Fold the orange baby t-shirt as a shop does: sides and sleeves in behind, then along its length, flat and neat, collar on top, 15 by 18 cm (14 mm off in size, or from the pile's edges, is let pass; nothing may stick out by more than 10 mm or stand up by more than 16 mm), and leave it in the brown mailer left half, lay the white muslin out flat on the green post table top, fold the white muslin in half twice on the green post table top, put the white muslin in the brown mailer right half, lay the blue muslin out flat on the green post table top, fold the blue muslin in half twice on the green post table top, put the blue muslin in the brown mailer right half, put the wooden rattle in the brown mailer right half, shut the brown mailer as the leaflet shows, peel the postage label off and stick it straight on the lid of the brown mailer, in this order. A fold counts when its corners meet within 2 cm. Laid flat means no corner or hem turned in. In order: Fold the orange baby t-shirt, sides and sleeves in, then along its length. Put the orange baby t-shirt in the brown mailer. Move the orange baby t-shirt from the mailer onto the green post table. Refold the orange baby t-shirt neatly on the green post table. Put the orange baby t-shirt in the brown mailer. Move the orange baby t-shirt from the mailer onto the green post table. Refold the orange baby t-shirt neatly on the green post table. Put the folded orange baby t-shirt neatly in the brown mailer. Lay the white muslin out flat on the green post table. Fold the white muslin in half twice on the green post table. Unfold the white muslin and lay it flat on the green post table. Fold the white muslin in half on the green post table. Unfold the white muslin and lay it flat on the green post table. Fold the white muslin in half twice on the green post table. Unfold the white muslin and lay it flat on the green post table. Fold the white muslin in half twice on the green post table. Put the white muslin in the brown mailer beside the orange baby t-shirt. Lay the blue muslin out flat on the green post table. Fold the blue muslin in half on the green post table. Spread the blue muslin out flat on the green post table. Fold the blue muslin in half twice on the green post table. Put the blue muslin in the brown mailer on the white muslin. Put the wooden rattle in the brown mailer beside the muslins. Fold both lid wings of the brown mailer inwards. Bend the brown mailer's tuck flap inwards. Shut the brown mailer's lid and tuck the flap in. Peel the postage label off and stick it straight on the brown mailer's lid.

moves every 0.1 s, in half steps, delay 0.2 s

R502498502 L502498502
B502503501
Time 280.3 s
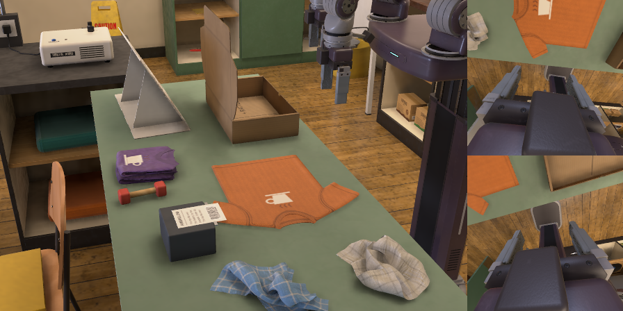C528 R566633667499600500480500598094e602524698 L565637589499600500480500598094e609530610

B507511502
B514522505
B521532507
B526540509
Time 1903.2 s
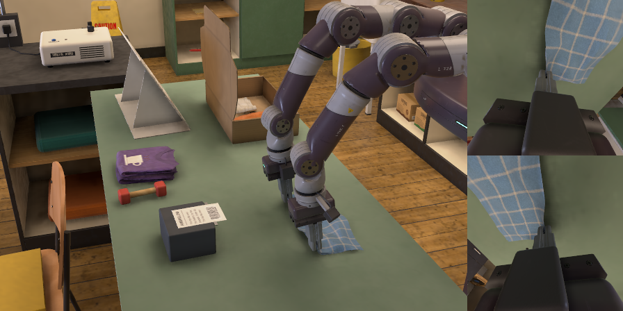C528 R536704570513599504404514477002e566591583 L547703517513599502596487523002e583592518

hold
hold
R498500500498500502510 L500502500500500502510
R496502501499500504516 L498504498499500506516
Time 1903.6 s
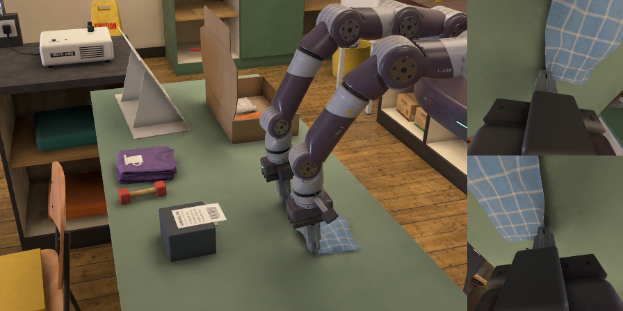C528 R535704569513599504404513477002e566591583 L547703517512599502597488523002e583592518

R496502499499500506500 L496502499497500507500
R496500499499500506509 L496500501497500507509
R494498499497500507500 L496500499499500506500
R494498499498500509509 L493498497499500506509
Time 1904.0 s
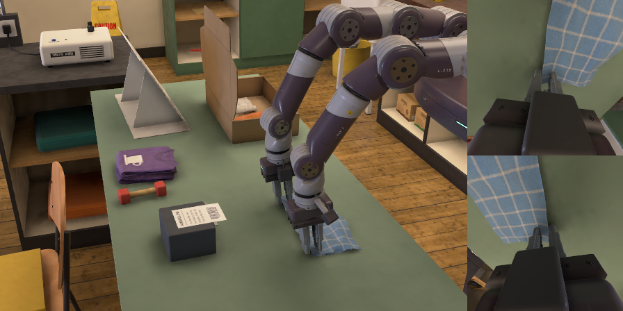C528 R534705569509600503403510477027e566590583 L546704517509600501597491523027e583592519

R491498498498500509500 L493496497498500509500
R491494498499500506500 L494496499498500509500
R496484499499500506500 L494484499499500506500
R500472498498500509504 L500470498499500506504
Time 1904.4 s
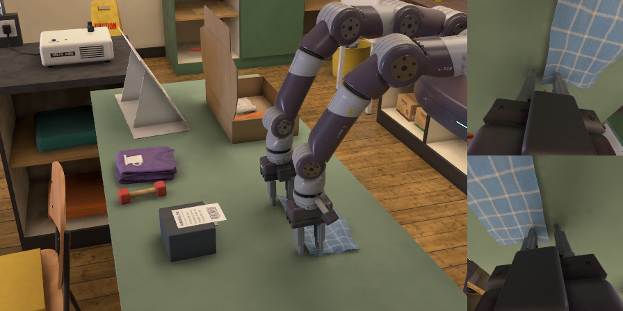C528 R532704569504600501403504477036e566589583 L544704517503600500597497523036e584590519

R502460500498500509500 L502458498498500509500
R502452500498502509503 L504452497498500509500
R502458498499512506500 L503454495501500506500
R506468497500524502504 L505460493505500503500
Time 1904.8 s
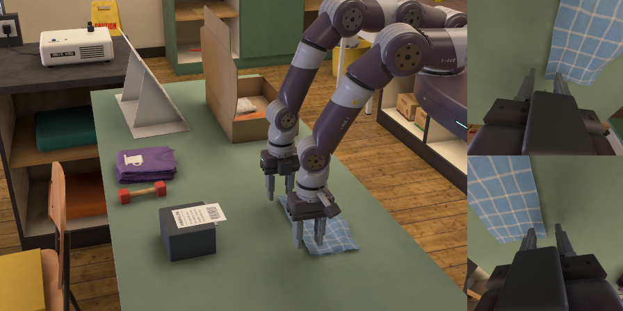C528 R531698569498600500403498477043e568580583 L543697516497600499597503523040e586581519

R509474494500530498500 L512466486508500500500
R515478491500532498503 L517470481508500499503
R520478488500534498500 L520472478508500499500
R524480487500534498504 L523472473508500500500
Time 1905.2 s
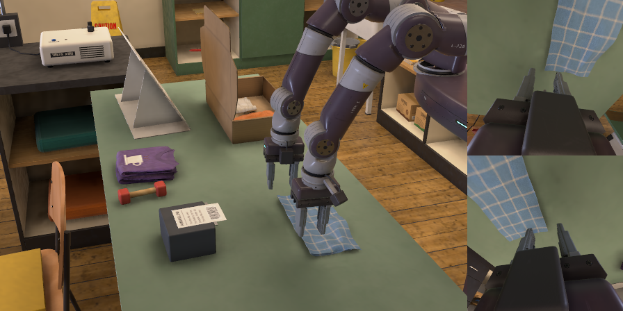C528 R532691568497600500400497495050e570575583 L545688514495600503597505523041e589574515

R526482485500532498500 L525476471508500500500
R528486485500532498503 L527478470508500500500
R525488483500534498500 L527482470508500500500
R525492483500532498504 L525484473508500499503
